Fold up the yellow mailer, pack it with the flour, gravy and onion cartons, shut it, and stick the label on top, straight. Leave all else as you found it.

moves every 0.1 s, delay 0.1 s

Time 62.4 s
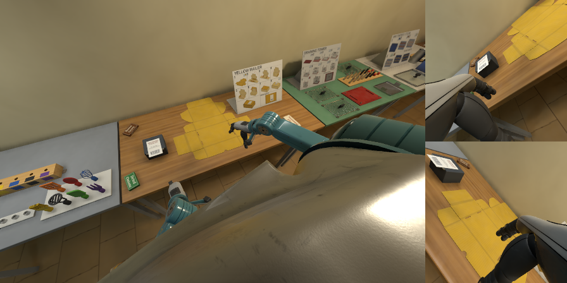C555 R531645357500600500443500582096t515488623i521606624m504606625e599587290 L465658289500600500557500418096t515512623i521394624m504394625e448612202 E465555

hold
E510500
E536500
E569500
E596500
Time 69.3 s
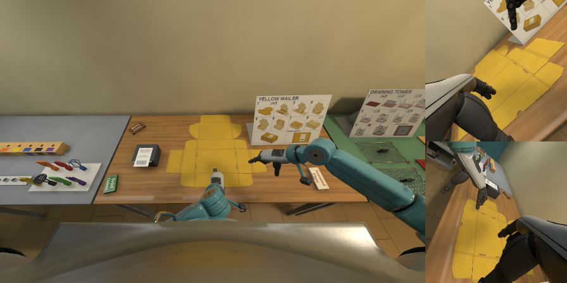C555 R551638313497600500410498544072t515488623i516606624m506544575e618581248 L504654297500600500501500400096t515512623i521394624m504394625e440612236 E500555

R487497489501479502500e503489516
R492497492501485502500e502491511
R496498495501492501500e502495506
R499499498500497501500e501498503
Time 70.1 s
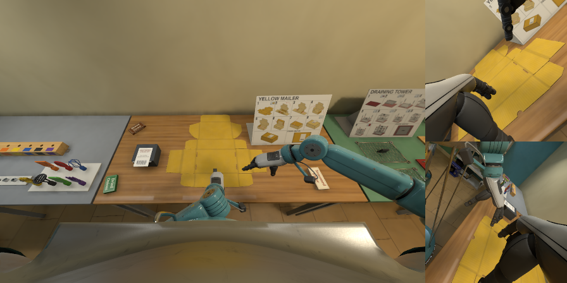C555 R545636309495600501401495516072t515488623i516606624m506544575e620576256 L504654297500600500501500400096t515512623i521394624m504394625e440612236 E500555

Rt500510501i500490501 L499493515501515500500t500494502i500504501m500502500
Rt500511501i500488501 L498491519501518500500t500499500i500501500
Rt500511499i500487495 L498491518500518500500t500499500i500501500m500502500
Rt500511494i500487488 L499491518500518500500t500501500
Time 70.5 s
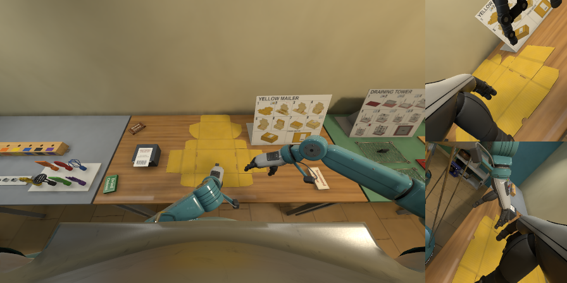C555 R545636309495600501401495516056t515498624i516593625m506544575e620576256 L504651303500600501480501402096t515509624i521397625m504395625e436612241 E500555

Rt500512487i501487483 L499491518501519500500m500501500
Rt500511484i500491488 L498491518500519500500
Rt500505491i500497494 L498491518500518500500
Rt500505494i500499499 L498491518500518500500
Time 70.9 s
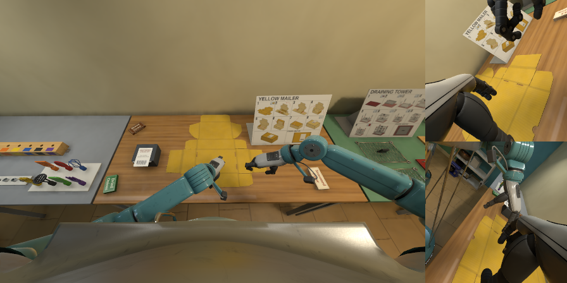C555 R545636309495600501402495516032t516514609i516577608m506544575e620576256 L503647312500600501452501413096t515510624i521397625m504396625e428608254 E500555

Rt500504498i500498499m500500499 L499491518501518500500
Rt500501498i500499500 L498491518501518500500
Rt500501500i500498500 L498491518500518500500e487484528
Rt500500499i500501500 L498492518500518500500e488482528
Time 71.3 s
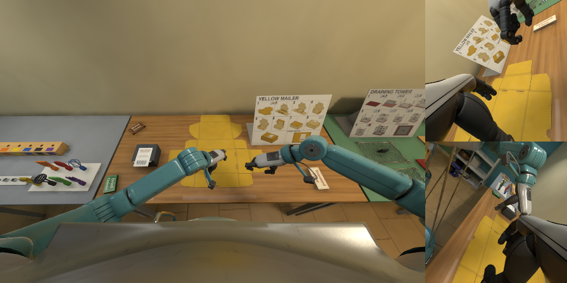C555 R545636309495600501402495516028t516517607i516576608m506544574e620576256 L502643319500600502430502429096t515510624i521397625m504396625e422603265 E500555

L499492518500518500500
Ri500501500 L499491518500518500500
L499490518500518500500
L498491517500518500500
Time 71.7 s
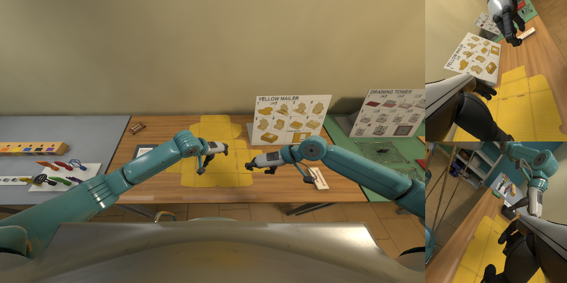C555 R545637309495600501402495516028t516517606i516577608m506544574e620576256 L502640326500600503415501447096t515510624i521397625m504396625e420597274 E500555

L498491518500518500500
L498491518500518500500
L499491518500518500500
L499491518501518500500
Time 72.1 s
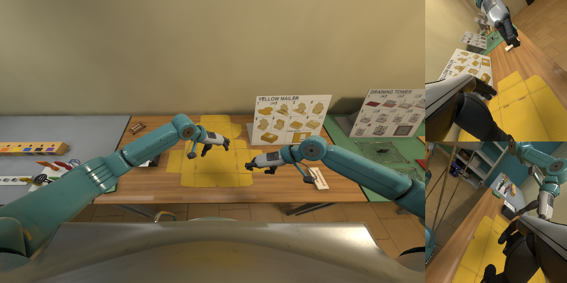C555 R545637309495600501401495516028t516517606i516577608m506544574e620576256 L501636335500600503403501475096t515510624i521397625m504396625e421588285 E500555

L499491517501517499500
L499494510500510499500
L500498504500503500500
L500500500
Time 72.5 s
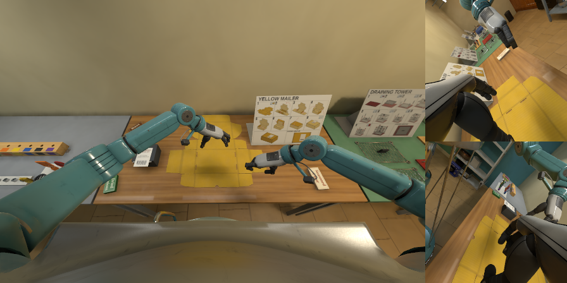C555 R545637309495600501401495516028t516517606i516577608m506544574e620576256 L501633339502600503401502490096t515510624i521397625m504396625e423584290 E500555

hold
L500501500500500500500
R500503500e500504500 L500504500e501504500
R500509500e499511500 L500509500e501512499
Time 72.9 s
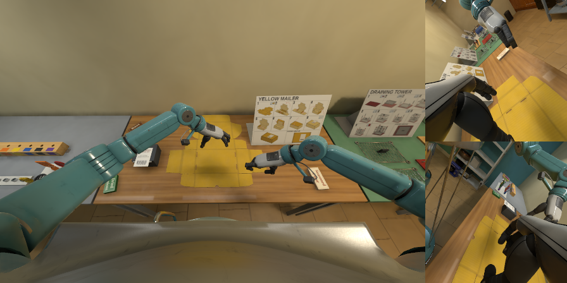C555 R545637309495600501402495516028t516517606i516577608m506544574e620576256 L501633339502600504401502490096t515510624i521397625m504396625e423584290 E500555

R500516500e499518500 L500516500e502520499
R500521500e499523500 L500521500e502524499
R500526500e499525500 L500526500e502527498
R500527500e499525500 L500527500e502527499
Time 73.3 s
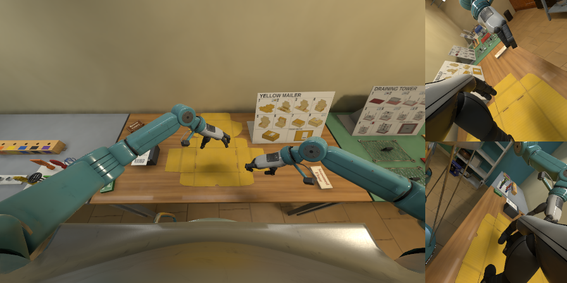C555 R545638308495600501402495516028t516517606i516577608m506544574e619578255 L501635338502600504401502490096t515510624i521397625m504396625e424587288 E500555

R500524500e499524500 L500524500e501525500
R500521500e500522501 L500521500e500524500
R500521500e501521501 L500521500e500524501
R500521500e501522501 L500522500e500524501
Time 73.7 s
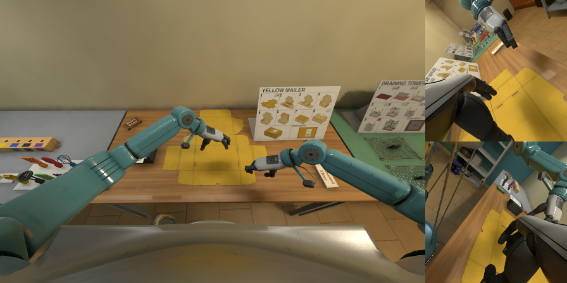C555 R545639306495600501401495516028t516517606i516577608m506544574e619577253 L501635337502600504401502490096t515510624i521397625m504396625e424587286 E500555

R500521500e501522501 L500521500e500524501
R500521500e501521501 L500521500e500524501
R500521500e501521502 L500521500e499523501
R500521500e501521501 L500521500e499523502
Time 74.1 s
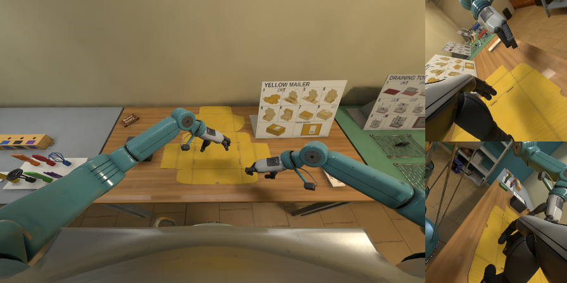C555 R545639304495600501401495516028t516517606i516577608m506544574e619577252 L501635335502600504401502490096t515510624i521397625m504396625e424588284 E500555

R500520500e501521501 L499520500e499523502
R500520500e501521501 L499520500e499524501
R500520500e501520502 L500520500e499524501
R500517500e502519502 L501517500e499523503
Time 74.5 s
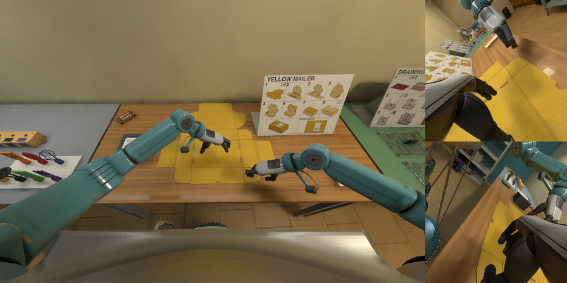C555 R545638302495600501401495516028t516517606i516577608m506544574e620578250 L501635332502600504401502490096t515510624i521397625m504396625e424590282 E500555

R500512500e503516502 L500512500e498520504
Re502509501 Le499512502
hold
hold
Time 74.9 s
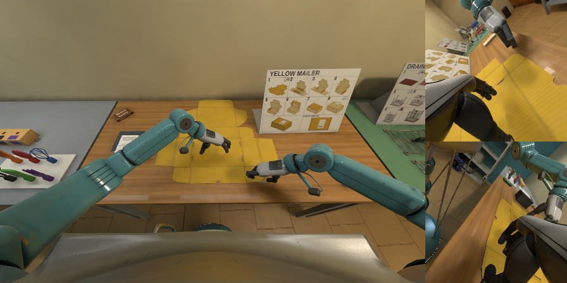C555 R545636300495600501401495516028t516517606i516577608m506544574e621577248 L500632331502600504401502490096t515510624i521397625m504396625e423591282 E500555

hold
hold
L501517501
L502531502
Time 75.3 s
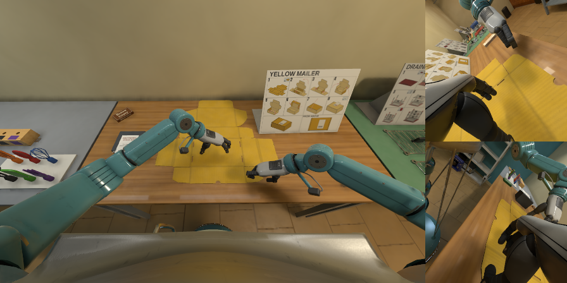C555 R545636300495600501401495516028t516517606i516577608m506544574e621577249 L501635331502600504401502490096t515510624i521397625m504396625e424591281 E500555

L501530502
L500518501
L500511500
L500508500
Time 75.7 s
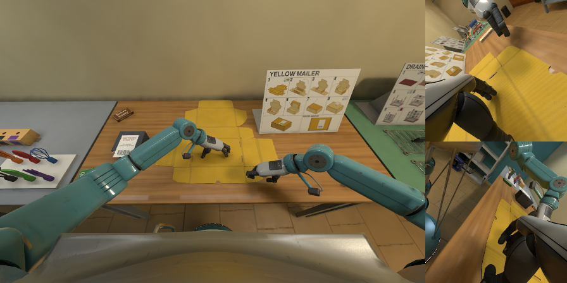C555 R545636300495600501402495516028t516517606i516577608m506544574e621577248 L501644331502600503401502490096t515510624i521397625m504396625e426593280 E500555

L499506500
L499506500
hold
hold
L496506494t500498501
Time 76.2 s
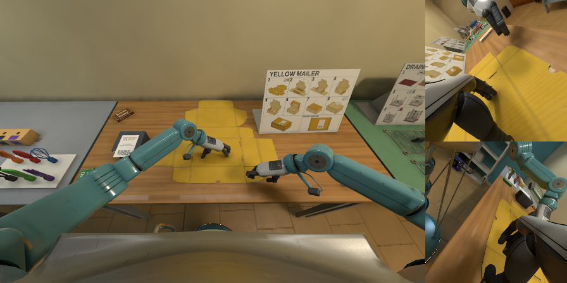C555 R545636300495600501402495516028t516517606i516577608m506544574e621577249 L501644332502600504401503490096t515511623i521397625m504397625e426593280 E500555

L493506488
L491506484499501501500t501498501m500499501
L490506483t504499501
L490506483t505500501m501502501
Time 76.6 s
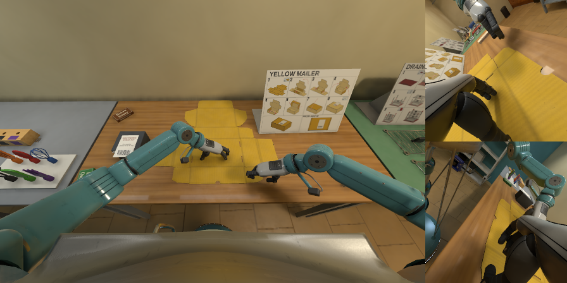C555 R545636300495600501402494516028t516517606i516577608m506544574e621577249 L499644328502600505400503491096t511508624i521397625m503394625e423594278 E500555

L490506483t506500500
L490506483t507501500m502504500
L491506484t508501500m502505500
L494506488t508501501m501505501
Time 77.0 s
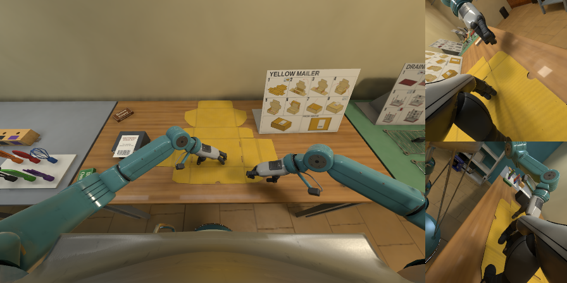C555 R545636300495600501402495516028t516517606i516577608m506544574e621577249 L496644321502600505400502491096t512509623i521397625m504395625e417596273 E500555

Lt508500501m501504501
hold
hold
L501499505
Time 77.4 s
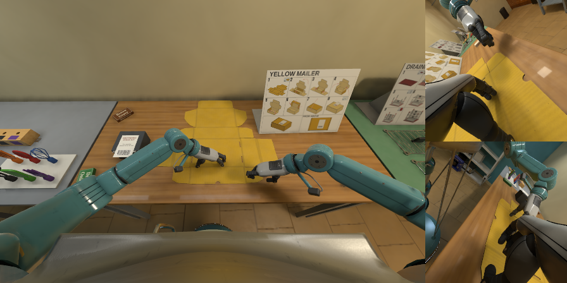C555 R545636300495600501402495516028t516517606i516577608m506544574e621577249 L496644320502600505400503491096t516510624i521397625m504396625e416596272 E500555

L505493513m501504501
L510493521t503498501
L512497524t498499500m500499500
L510503520500499500500t496500500
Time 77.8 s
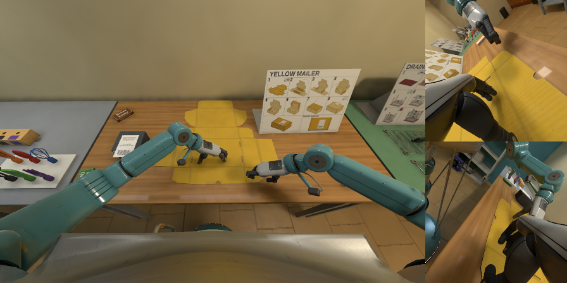C555 R545636300495600501402495516028t516517606i516577608m506544574e621577248 L498642326502600503400502491096t520509624i521397625m505399626e420595276 E500555

L507507514t496500499m499498499
L503510507t497500500
L501511502
Lm499498500
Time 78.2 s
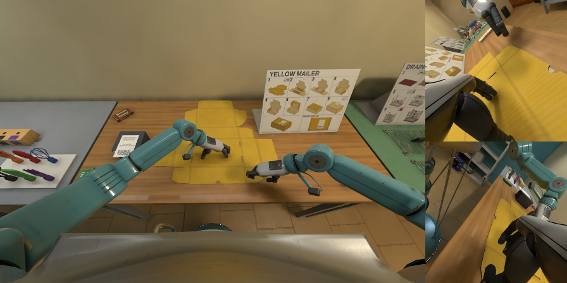C555 R545636300495600501401495516028t516517606i516577608m506544574e621577249 L501644331502600503401503490096t517511624i521397625m505399625e426593280 E500555

L498510500m499497501
Lt498497500m499496501
Lm498495501
Ri504494503 Lt497497501
Lt497496501m498494501
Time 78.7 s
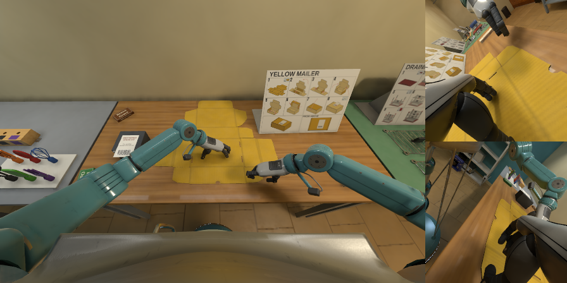C555 R545636300495600501402495516028t516517606i516576608m506544574e621577249 L501644331503600504401503490096t516512623i521397625m505399625e426593280 E500555

Ri504488496 Lt497495501
Ri503488495 Lt496495501m498493501
Ri502488494
Ri501490493 Lt496495501m498493500
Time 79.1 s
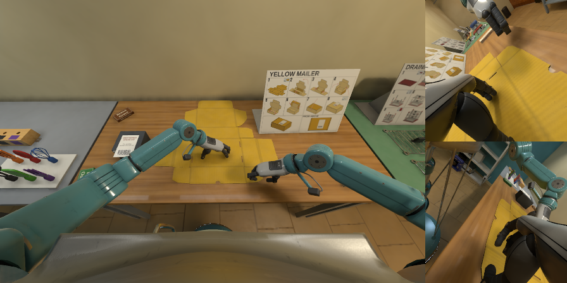C555 R545636300495600501401495516021t516517606i522563605m506544574e621577249 L501644331503600504401503490096t516511623i521397625m505398625e426594280 E500555

Ri499490493 Lt496494501
Ri499491492 Lm498493500
Ri499492492 Lm498494500
Ri499492491 Lt496493501
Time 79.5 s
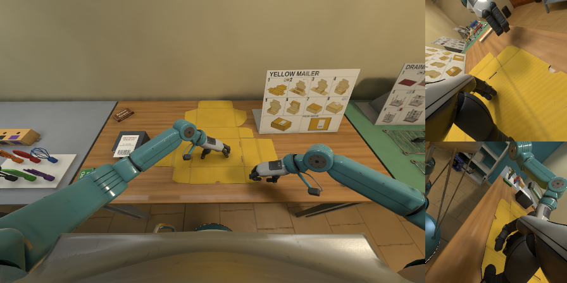C555 R545636300495600501401495516015t516517606i521550596m506544574e621577249 L501644331503600504401503490096t516511623i521397625m504396625e426594280 E500555

Ri499493491
Ri499494492 Lt495493500
Ri499494493 Lm499496500
Ri499494494
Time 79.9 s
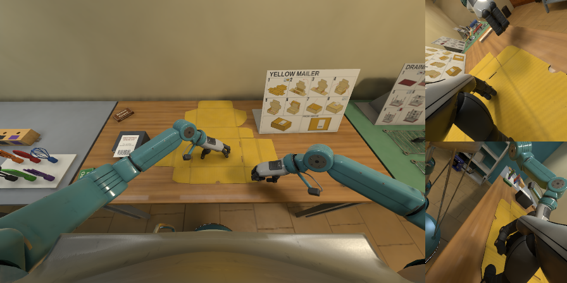C555 R545636300495600501401495516011t516517606i520542586m506544574e621577249 L501644331502600504401503490096t516511623i521397625m503394625e426594280 E500555

Ri500495494 Lt495494501m499499501
R501501502i500495494 Lt495493501
R501501503 Lm499500501
hold
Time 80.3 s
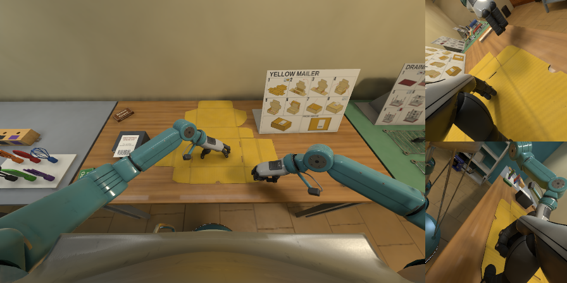C555 R545636300495600501401495516008t516517606i520535579m506544574e621577249 L501644331502600504401503490096t515511623i521397625m504394625e426593280 E500555

Lm499500500
R500501501
Lm500501500
Lm500501501
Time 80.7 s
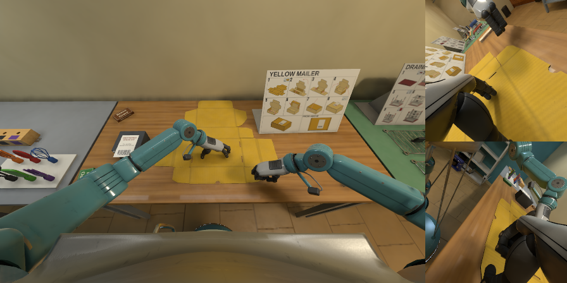C555 R545636301495600501402495516007t516517606i520534576m506544574e621577249 L501644331502600504401502490096t515511622i521397625m504395625e426593280 E500555

R501503504 L498511500
R504509509 L499512500499501501500m500502501
R506513513 L499513500499501502500
R506515515
R506515515 Lm500502502
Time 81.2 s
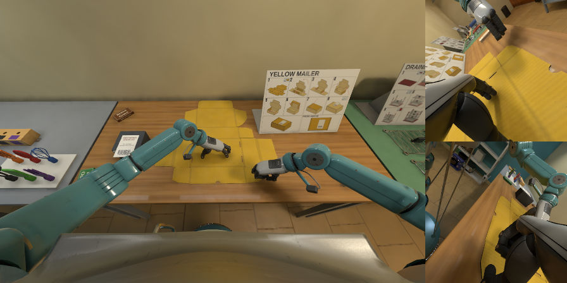C555 R547640304495600501402494516007t516517606i520534576m506544574e619580251 L502644332502600504401502490096t515511622i521397625m504396624e427593280 E500555

R506515515
R506515515 Lm500502502
R506515516500500499500 L497513499499500502500
R504513513 Lm500502502
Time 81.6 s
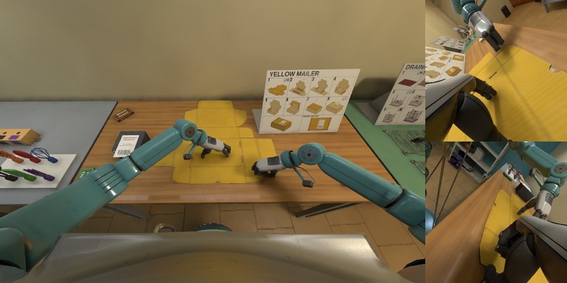C555 R549646309494600501401494516007t516517606i520534576m506544574e616582253 L502644332502600504401502490096t515511622i521397625m504396625e427593280 E500555

R499509507
R495506502 Lm499503502
R491504501
R490502501
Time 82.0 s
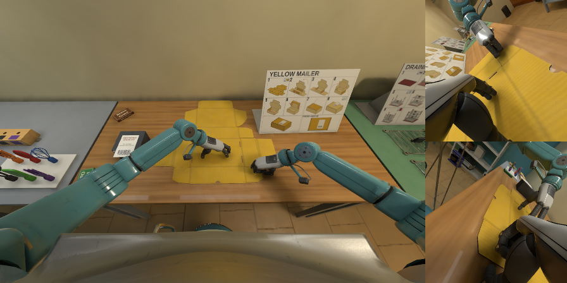C555 R549649313496600501401495516007t516517606i520534576m506544574e614584255 L502644332502600504401503490096t514510622i521397625m504396625e426593280 E500555

R494500500
R498496500
R498491500 Lt497493502
R496486501500500501500 Lt498493502m499503502
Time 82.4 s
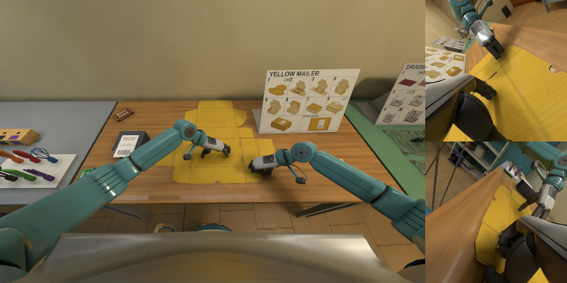C555 R547648313496600501401496516007t515517607i520534576m506544574e613585255 L502644332502600504401503490096t514511622i521397625m504396625e426593280 E500555

R494482501500500503500
R490478501501500505500 Lt498493501
R484476501501500505500
R479478500500500506500 Lt498494501m500503501
